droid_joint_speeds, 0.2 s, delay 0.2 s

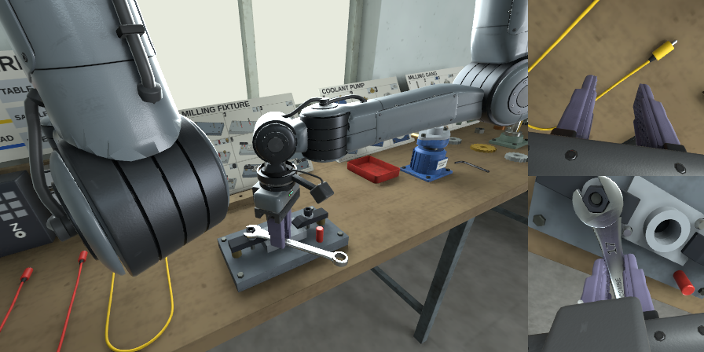R joints -6 17 -71 106 8 -89 27, 138 22 80, 0 0 -100, 60 -80 0, 18. L joints -16 -8 18 111 -35 -94 -125, 319 281 112, 0 0 -100, 63 -78 0, 40. Torso joints 639. Base. Camera -206 190 414, 82 -34 -46, -42 -91 -7

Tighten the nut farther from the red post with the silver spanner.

[0.03, -0.08, -0.13, -0.06, 0.27, -0.01, 0.40, 1.00, 0.00, 0.00, 0.00, 0.00, 0.00, 0.00, 0.00, 0.58, 0.000, 0.000, 0.000, 0.00]
